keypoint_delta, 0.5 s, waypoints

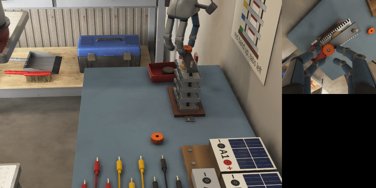R 116 453 954, 1 100 0, -52 0 -85, 38, tips 18 -28 147, 18 26 147, -18 19 145, -18 -18 145. Camera 1455, 1 54 84, 100 -1 0

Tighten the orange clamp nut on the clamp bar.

R501500480437500493564499507t500501500i500500500m500507502r500494502
